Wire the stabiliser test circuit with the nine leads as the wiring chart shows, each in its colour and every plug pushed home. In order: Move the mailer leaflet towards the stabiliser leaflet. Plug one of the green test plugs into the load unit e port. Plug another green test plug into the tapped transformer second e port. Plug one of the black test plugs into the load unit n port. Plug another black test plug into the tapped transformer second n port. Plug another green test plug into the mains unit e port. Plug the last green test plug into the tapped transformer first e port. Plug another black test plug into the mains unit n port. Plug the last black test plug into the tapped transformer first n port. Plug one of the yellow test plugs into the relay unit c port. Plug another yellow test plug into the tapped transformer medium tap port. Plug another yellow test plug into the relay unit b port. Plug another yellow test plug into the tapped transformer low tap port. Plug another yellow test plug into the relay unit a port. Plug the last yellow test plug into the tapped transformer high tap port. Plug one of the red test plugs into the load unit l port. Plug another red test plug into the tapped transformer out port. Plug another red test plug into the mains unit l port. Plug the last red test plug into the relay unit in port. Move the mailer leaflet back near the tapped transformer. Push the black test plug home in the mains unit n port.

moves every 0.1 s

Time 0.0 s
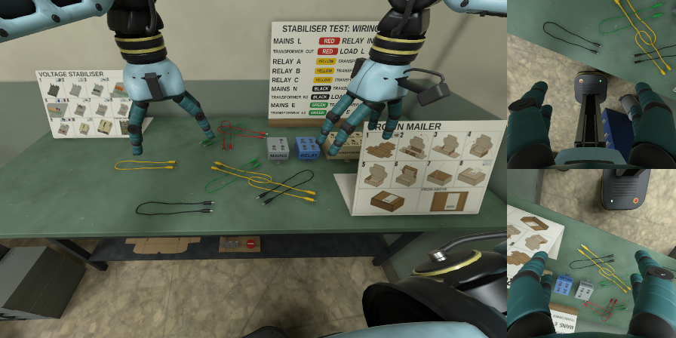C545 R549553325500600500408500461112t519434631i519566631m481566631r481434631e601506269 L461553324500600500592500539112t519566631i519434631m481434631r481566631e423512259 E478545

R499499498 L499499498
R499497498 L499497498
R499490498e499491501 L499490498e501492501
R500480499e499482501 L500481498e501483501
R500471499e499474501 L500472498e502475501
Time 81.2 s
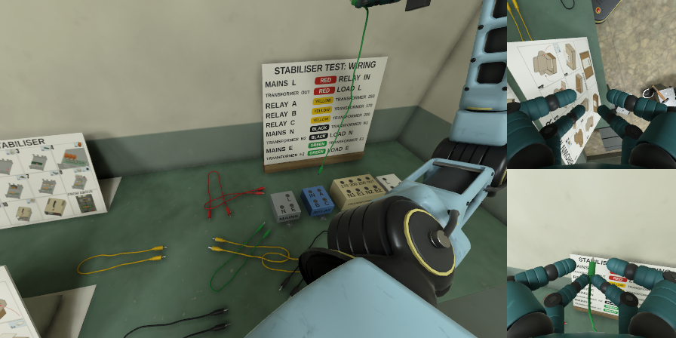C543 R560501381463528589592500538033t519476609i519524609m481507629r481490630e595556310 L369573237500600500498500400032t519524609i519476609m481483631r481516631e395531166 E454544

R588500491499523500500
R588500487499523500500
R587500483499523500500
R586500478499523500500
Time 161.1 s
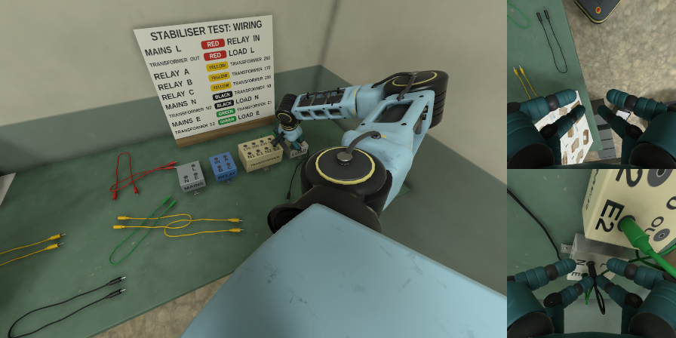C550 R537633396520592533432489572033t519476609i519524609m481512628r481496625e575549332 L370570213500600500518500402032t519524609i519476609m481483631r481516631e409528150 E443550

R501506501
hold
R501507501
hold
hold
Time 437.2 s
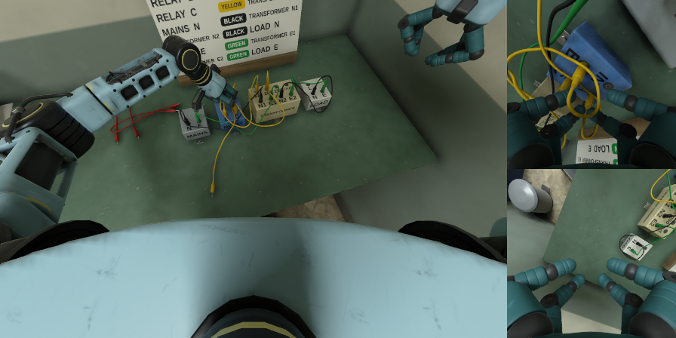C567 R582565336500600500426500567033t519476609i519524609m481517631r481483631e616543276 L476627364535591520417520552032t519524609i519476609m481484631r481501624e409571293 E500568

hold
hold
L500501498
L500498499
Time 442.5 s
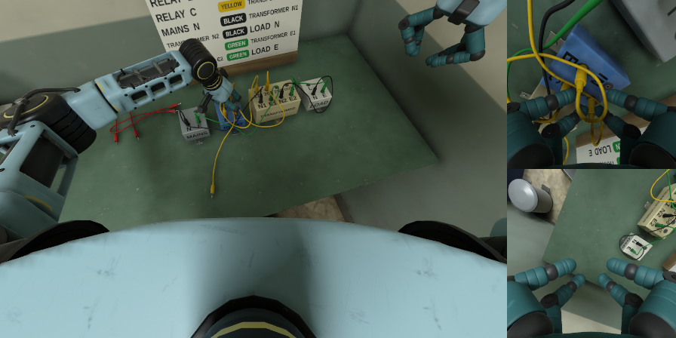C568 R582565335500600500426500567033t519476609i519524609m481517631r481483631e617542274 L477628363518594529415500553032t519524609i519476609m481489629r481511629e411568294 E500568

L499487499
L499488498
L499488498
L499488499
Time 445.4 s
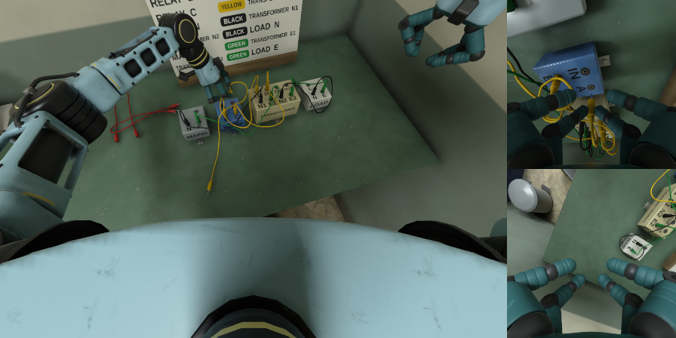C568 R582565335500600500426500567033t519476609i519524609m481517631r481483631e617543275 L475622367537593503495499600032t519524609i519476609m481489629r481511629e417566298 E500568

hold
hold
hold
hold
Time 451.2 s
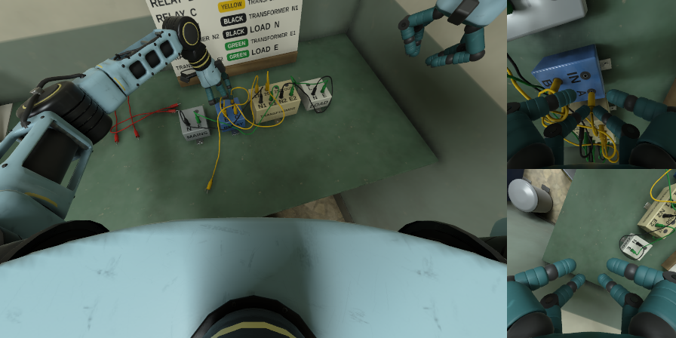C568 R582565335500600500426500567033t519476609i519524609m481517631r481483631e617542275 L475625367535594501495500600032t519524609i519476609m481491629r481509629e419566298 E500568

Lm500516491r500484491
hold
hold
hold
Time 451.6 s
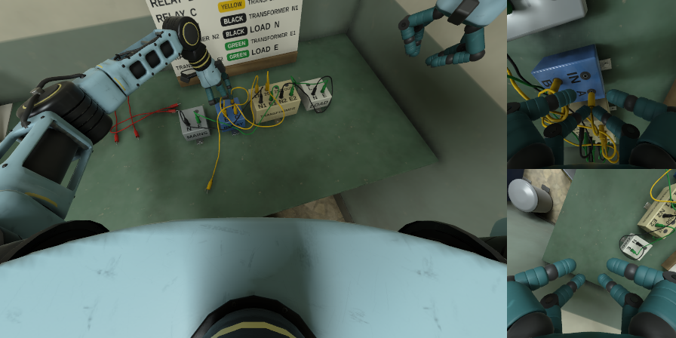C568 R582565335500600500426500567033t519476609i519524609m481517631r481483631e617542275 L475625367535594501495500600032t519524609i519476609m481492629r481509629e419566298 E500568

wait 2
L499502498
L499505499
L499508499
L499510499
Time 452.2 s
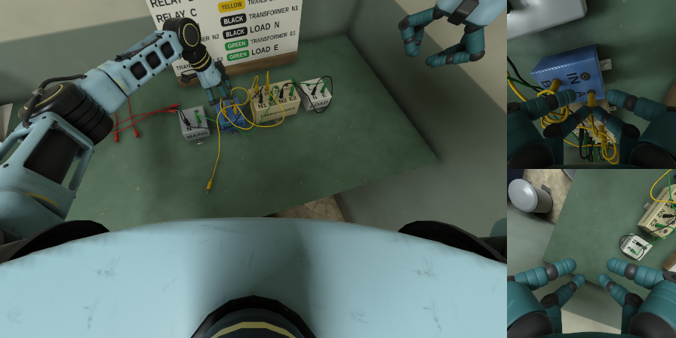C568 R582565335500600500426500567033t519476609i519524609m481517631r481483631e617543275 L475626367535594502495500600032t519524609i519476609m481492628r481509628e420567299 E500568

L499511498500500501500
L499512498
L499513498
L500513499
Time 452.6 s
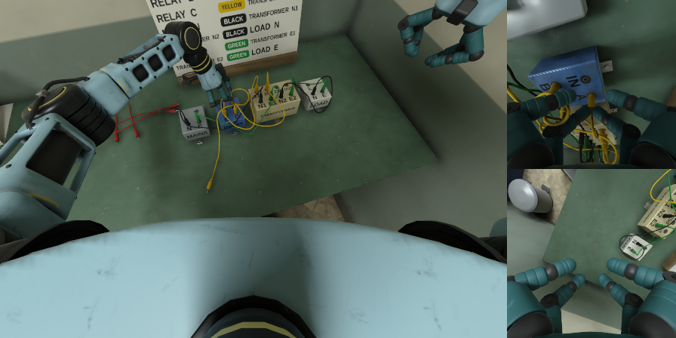C568 R582565336500600500426500567033t519476609i519524609m481517631r481483631e617543276 L475627367535594502495500600032t519524609i519476609m481492628r481509627e420568299 E500568

L500511499
hold
L500511500
hold
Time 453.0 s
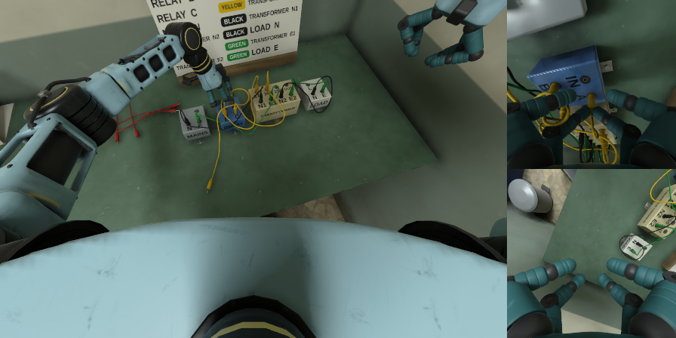C567 R582565336500600500426500567033t519476609i519524609m481517631r481483631e617543276 L475628368536593502495499600032t519524609i519476609m481492627r481509627e421568299 E500568

L499510501
L498510500
hold
L497509499
L498506498
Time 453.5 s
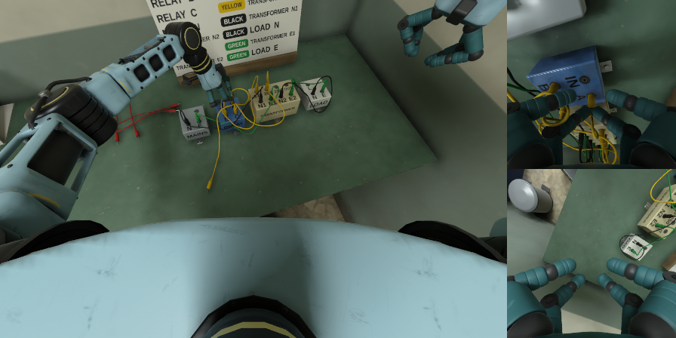C567 R582565336500600500426500567033t519476609i519524609m481517631r481483631e616543276 L475628368536593502496500600032t519524609i519476609m481492627r481508627e421568299 E500568

L498502498
hold
L499502499
hold
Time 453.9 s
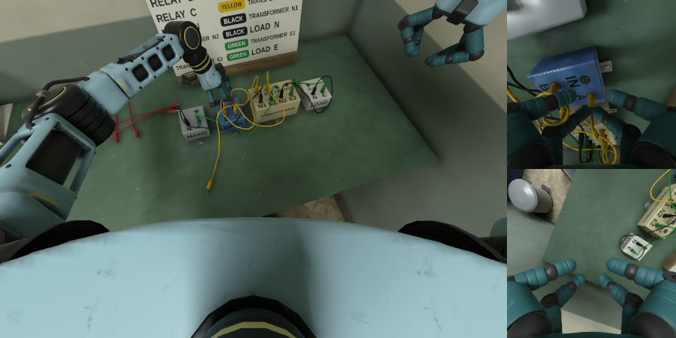C568 R582565336500600500426500567033t519476609i519524609m481517631r481483631e617543275 L475627367535594502495500600032t519524609i519476609m481491627r481509627e420568298 E500568

hold
hold
hold
Lm500492499r500508499
Lm500493498r500507498
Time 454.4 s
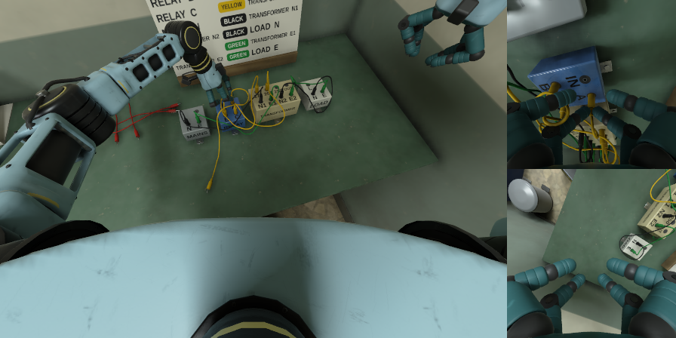C568 R582565335500600500426500567033t519476609i519524609m481517631r481483631e617543275 L475627367535594502495500600032t519524609i519476609m481490627r481510627e420568298 E500568

Lm500493498r500507498
Lm500493498r500508498
L499499498m500495502r500505502
Lm500499503r500500503
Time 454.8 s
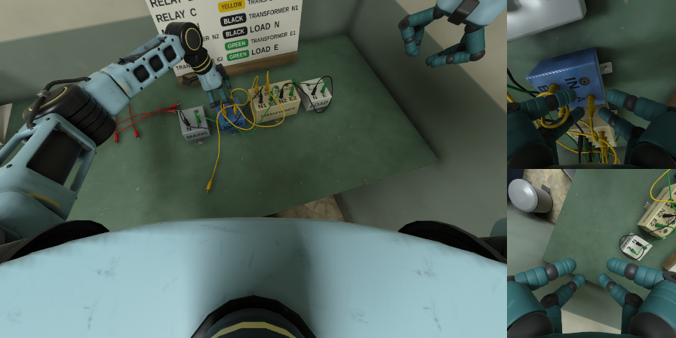C568 R582565335500600500426500567033t519476609i519524609m481517631r481483631e617542275 L475628367534594502495500600032t519524609i519476609m481482626r481518626e420568298 E500568

Lm500503503r500496503
Lm500503503r500496503
Lm500501503r500499503
Lr500501503
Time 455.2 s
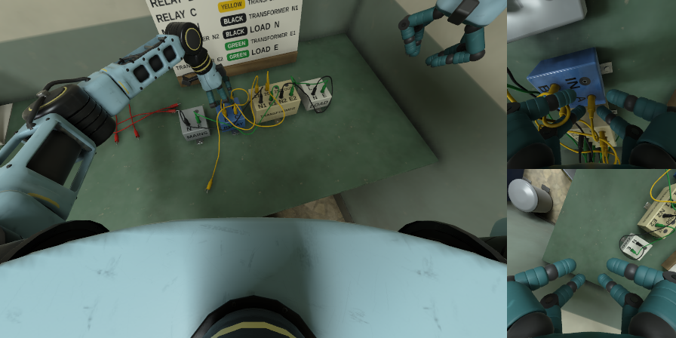C568 R582565335500600500426500567033t519476609i519524609m481517631r481483631e617542275 L475628367534594502495500600032t519524609i519476609m481484630r481516630e420568298 E500568

Lm500499502
Lr500501501
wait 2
R480504492500497500500e498496502 L498481497500496500500
R461510486500494500500e498491502 L495462495500491501500
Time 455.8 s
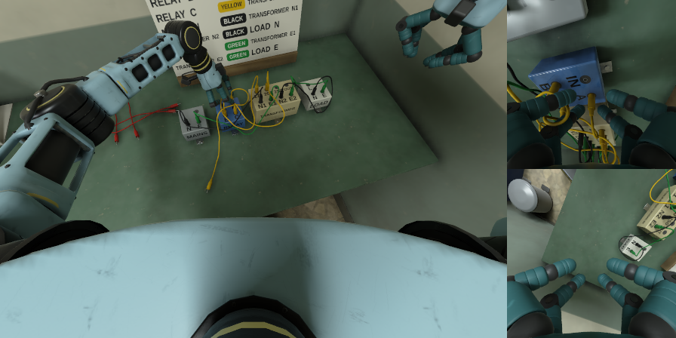C568 R580566334500600500425500566033t519476609i519524609m481517631r481483631e616542275 L475626366534594502493500600032t519524609i519476609m481483631r481517631e419567298 E500568

R440516478500492500500e494493509 L488444490500481503500e471477496
R428519473500491500500e489497516 L480438484499473504500e464473492
R422525471500491500500e484504523 L471442478498464505500
R420529471500490501500e480506527 L464451474497458506500
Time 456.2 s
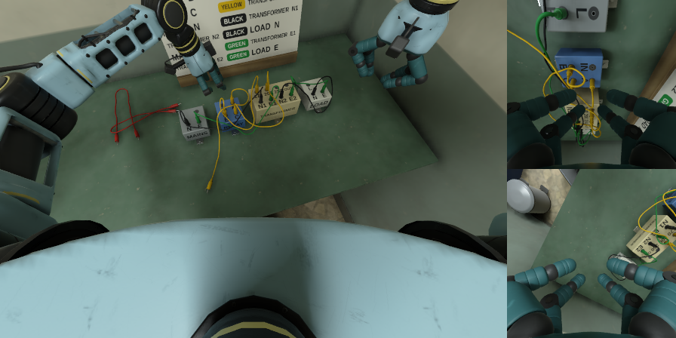C568 R559573327501600500419501559033t519476609i519524609m481517631r481483631e614541279 L469607362528595512464499593032t519524609i519476609m481483631r481517631e409560296 E500568

R422535472500490501500 L461458473496455506500
R424539472499490501500 L460462473495454506500
R426543472499489501500 L461463473494453505500
R427546472500489501500 L462464474493453504500
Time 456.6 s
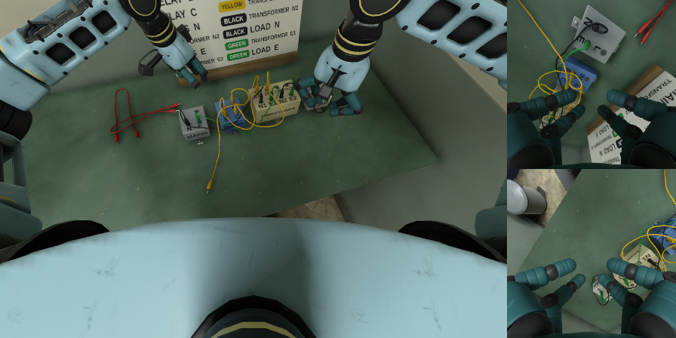C568 R535585319502600500413502550033t519476609i519524609m481517631r481483631e605544289 L456595354515597518424500565032t519524609i519476609m481483631r481517631e398554289 E500568

R428549473500489502500 L463464475493452504500
R429550473500489502500 L463463476492452504500
R430550473500489502500e445521528 L463462478492452503500
R430549473500489501500 L463463479492453502500
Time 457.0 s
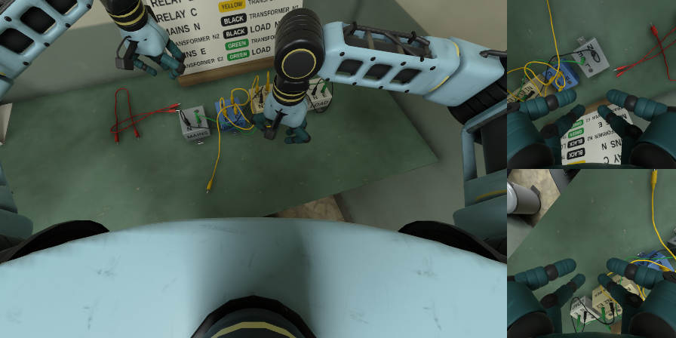C568 R513601311501600500408502539033t519476609i519524609m481517631r481483631e590551299 L444584347503599515402500518032t519524609i519476609m481483631r481517631e393550285 E500568

R429548474501490501500 L462463479492453501500e490483491
R428547474501491501500 L461463479492453500500e489483489
R426546473501492502500 L458464479492453499500e487479485
R426545473501493502500e428530501 L454466479492454498500e483477480
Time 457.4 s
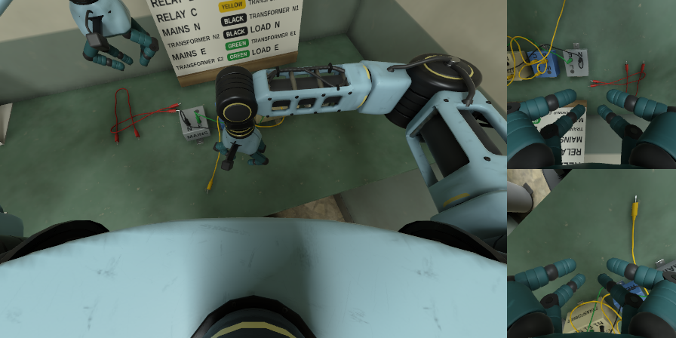C568 R491616303502600499405502530033t519476609i519524609m481517631r481483631e569558305 L432573340498600507405501468032t519524609i519476609m481483631r481517631e389545281 E500568

R427545473501494502500e428532493 L450470478493457497500e482478474
R430545474501495502500 L450475478494461497500
R442544478 L463483483496473498500
R456541483501497502500 L479490490497485499500
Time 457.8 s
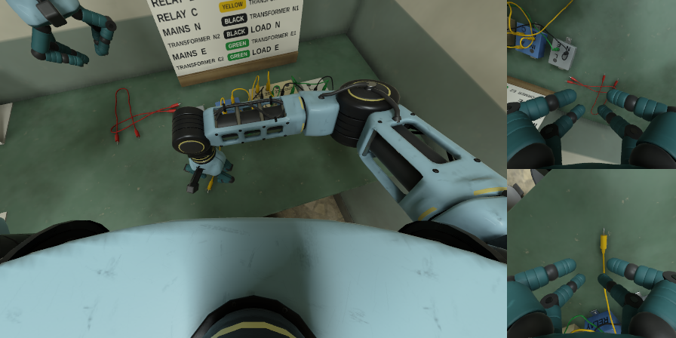C568 R470630296502600499403502526033t519476609i519524609m481517631r481483631e547567302 L418565335500600501425501434032t519524609i519476609m481483631r481517631e384539273 E500568

R474529489
hold
R497507498
R499502498
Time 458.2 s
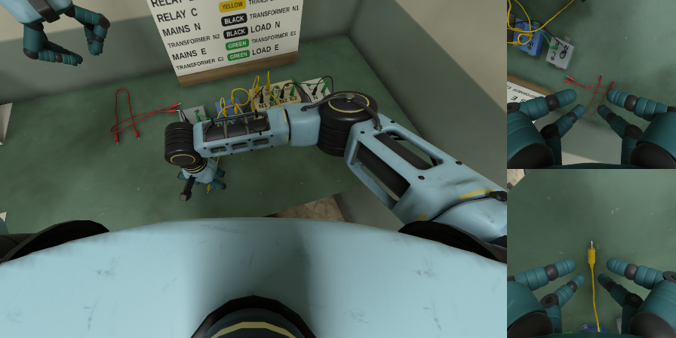C568 R465636294501600500403501524033t519476609i519524609m481517631r481483631e541570299 L417565334500600500427500432032t519524609i519476609m481483631r481517631e383539272 E500568

hold
hold
hold
hold
L503500499
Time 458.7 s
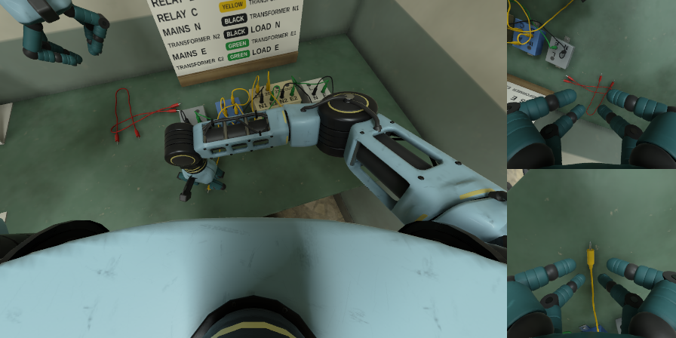C568 R465636294500600500403500524033t519476609i519524609m481517631r481483631e541570299 L417565334500600500427500432032t519524609i519476609m481483631r481517631e383539272 E500568

R503499499
L503500499
hold
R501500499
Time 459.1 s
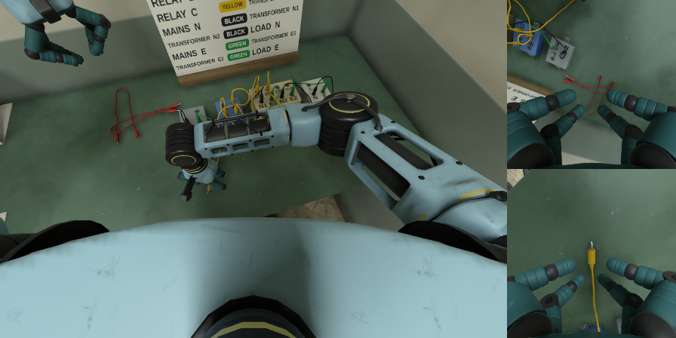C568 R465636294500600500403500524033t519476609i519524609m481517631r481483631e541570299 L417565334500600500427500432032t519524609i519476609m481483631r481517631e383539272 E500568

hold
hold
hold
R499507492
R498515485500499500500
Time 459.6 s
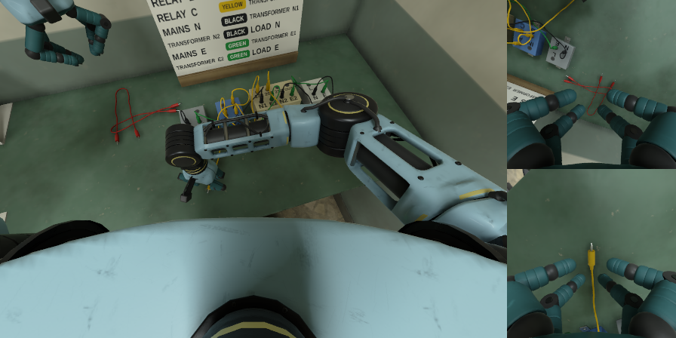C568 R465637293500600500403500524033t519476609i519524609m481517631r481483631e541571299 L417565334500600500427500432032t519524609i519476609m481483631r481517631e383539272 E500568

R498520485
R499519490 L501499498
R500513495
hold
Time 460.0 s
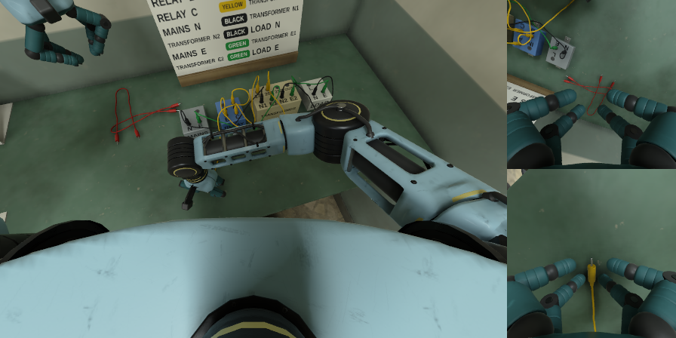C568 R464643290500600500403500524033t519476609i519524609m481517631r481483631e539574297 L417565334500600500427500432032t519524609i519476609m481483631r481517631e383539272 E500568

hold
hold
Rm500492500r500508500
Rm500484494r500516494
Rm500485495r500515495
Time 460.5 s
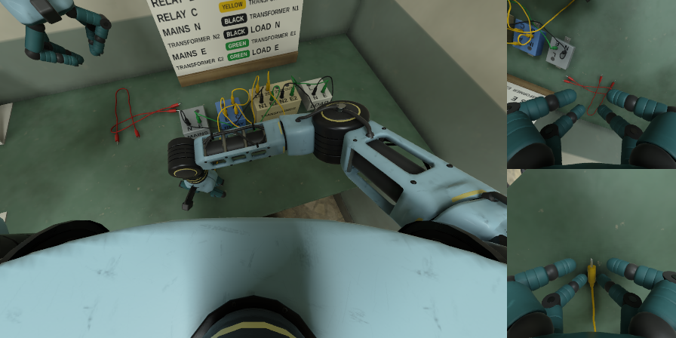C568 R464643290500600500403500523033t519476609i519524609m481514631r481486631e539574297 L417565334500600500427500432032t519524609i519476609m481483631r481517631e383539272 E500568

Rm500492496r500509496
Rm500493497
hold
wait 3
R501488501
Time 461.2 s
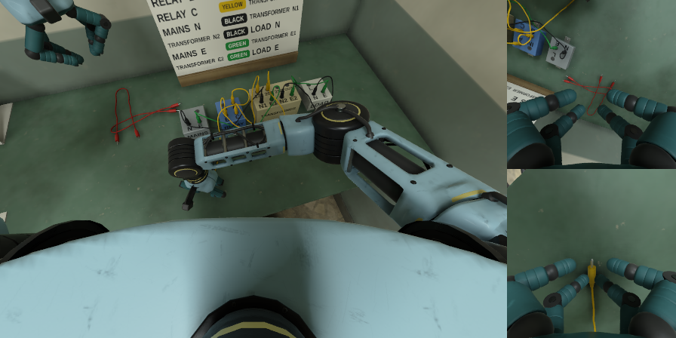C568 R464643290500600500403500523033t519476609i519524609m481512630r481489630e539574297 L417565334500600500427500432032t519524609i519476609m481483631r481517631e383539272 E500568

R502475503
R503455508500498500500e505478511
R505441513500497500500
R508430519500494500500
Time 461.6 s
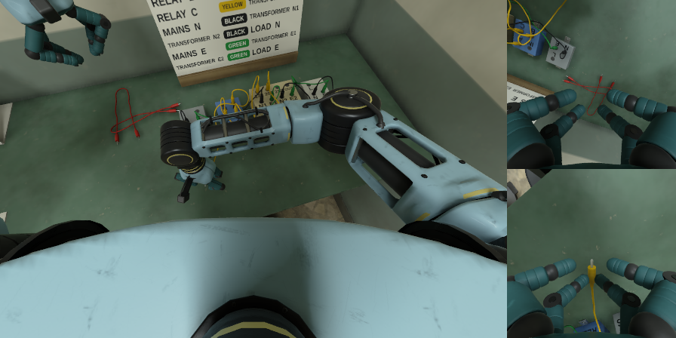C568 R465629293500600500402500522033t519476609i519524609m481512630r481489630e541569299 L417565334500600500427500432032t519524609i519476609m481483631r481517631e383539272 E500568

R510425524499492500500
R513424529500489499500
R515425534500486499500
R519427538500482499500
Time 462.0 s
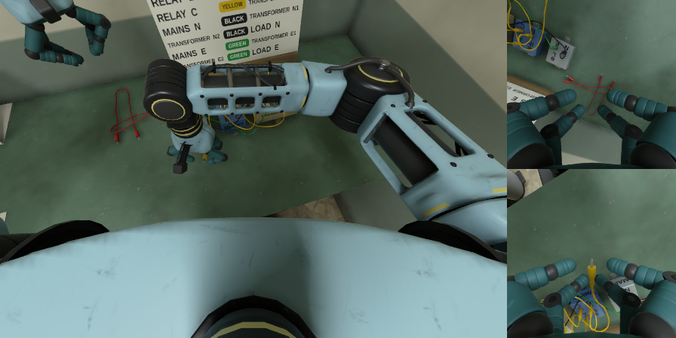C568 R469606302500600500400500510033t519476609i519524609m481512630r481489630e545558304 L417565334500600500427500432032t519524609i519476609m481483631r481517631e383539272 E500568

R524430542500477499500
R533437544500471499500e523462507
R541444545500465500500e531459505 Le500500500
R548456544500459500500e536467504
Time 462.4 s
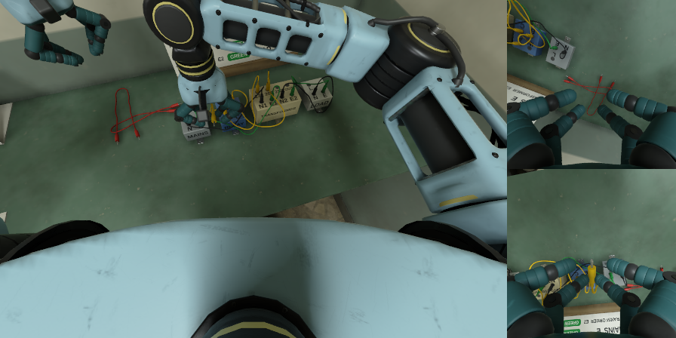C568 R479586317500600500402500478033t519476609i519524609m481512630r481489630e552547306 L417565334500600500427500432032t519524609i519476609m481483631r481517631e383539272 E500568

R553468541500455500500e540478501 Le500500500
R557482537500453500500
R561495532500452499500
R563508527500452499500
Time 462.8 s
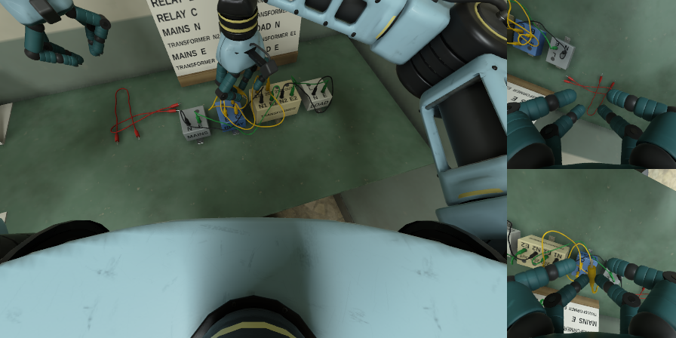C568 R496581329500600499426499433033t519476609i519524609m481512630r481489630e566542306 L417565334500600500427500432032t519524609i519476609m481483631r481517631e383538272 E500568

R565520522501452499500
R566532516501454499500
R565541510500456499500
R563549506500458499500
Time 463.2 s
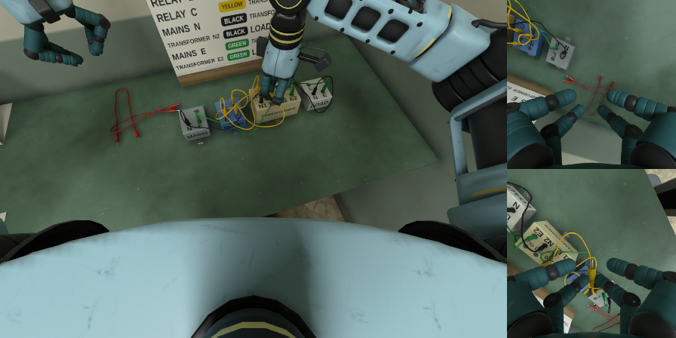C568 R516591334500600500467500406033t519476609i519524609m481512630r481489630e582547303 L417565334500600500427500432032t519524609i519476609m481483631r481517631e383539272 E500568

R561554503500461499500e547520476
R558558503500463500500e542519475
R556561504500466500500e536519475
R553564506500470500500e529519477
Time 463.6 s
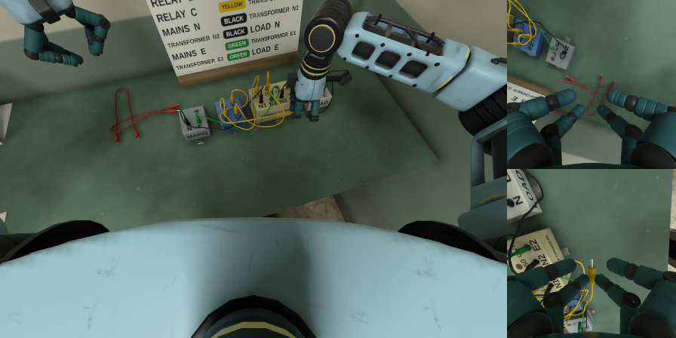C568 R534609336500600499507499400033t519476609i519524609m481512630r481489630e596554295 L417565334500600500427500432032t519524609i519476609m481483631r481517631e382539272 E500568

R550566509500475500500
R551564512501481500500
R554560513501486499500
R553551513501491499500
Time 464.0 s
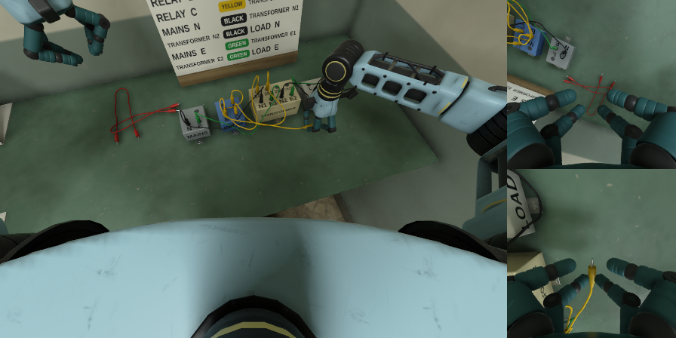C568 R550629340500600499528499404033t519476609i519524609m481512630r481489630e603560289 L417565334500600500427500432032t519524609i519476609m481483631r481517631e382538272 E500568

R548542512
R534534508
R521527505
R510517502
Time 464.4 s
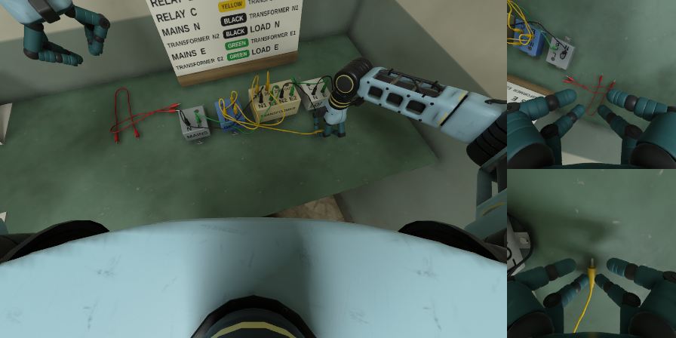C568 R560640343500600499530499405033t519476609i519524609m481512630r481489630e605563286 L417565334500600500427500432032t519524609i519476609m481483631r481517631e382538272 E500568

hold
hold
hold
hold
Rm500504500r500495500
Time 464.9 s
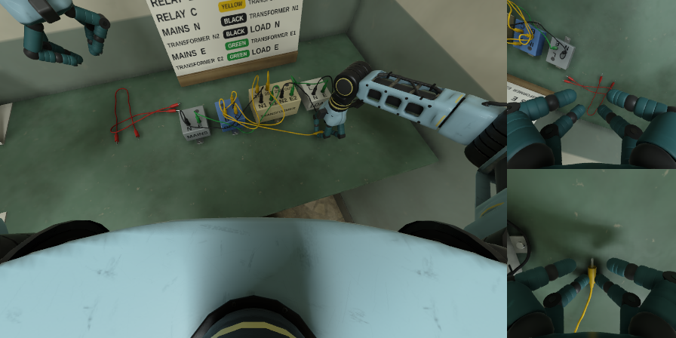C568 R561642344500600500530500405033t519476609i519524609m481512630r481489630e605564285 L417565334500600500427500432032t519524609i519476609m481483631r481517631e382538272 E500568

Rm500506500r500491500
Rm500508500r500492499
Rm500505500r500494500
Rm500500501r500500501
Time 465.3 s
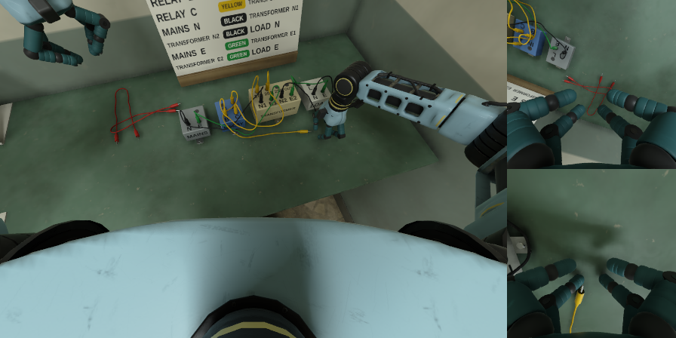C568 R561642344500600500530500405033t519476609i519524609m481519630r481481630e605564285 L417565334500600500427500432032t519524609i519476609m481483631r481517631e382538272 E500568

Rm500497501r500503501
hold
hold
hold
hold
